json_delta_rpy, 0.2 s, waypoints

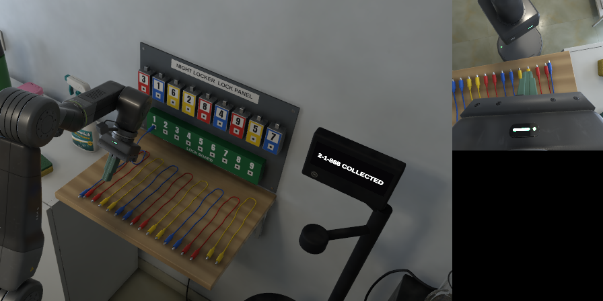R 436 -115 956, -47 24 -85, 48 88 -1, 0. Base. Camera -433 -445 1858, 76 1 -65, 12 -99 12

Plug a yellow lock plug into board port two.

{"arm": {"position": {"x": 0.1, "y": 0.1, "z": -10.2}, "rotation": {"roll": 0.6, "pitch": 0.1, "yaw": 1.0}, "grip": 0.19}, "base": {"forward": 0.2, "left": -0.1, "turn_left": 0.0}}
